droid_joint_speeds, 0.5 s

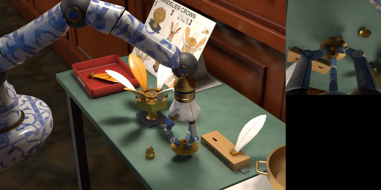R joints 29 51 -6 74 6 55 -128, 543 -309 865, 0 -1 -100, -4 100 -1, 23, tips 0 -19 146, 17 9 146, -17 10 146. Torso joints 526. Base. Camera -54 -1323 1694, 36 79 -49, 90 -44 -4

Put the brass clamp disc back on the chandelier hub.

[-0.04, -0.35, 0.03, -0.08, -0.07, 0.44, 0.02, 0.95, 0.000, 0.008, -0.004, -0.008, -0.004, -0.006, 0.008, -0.006, -0.006, 0.000, 0.000, 0.000, 0.000]
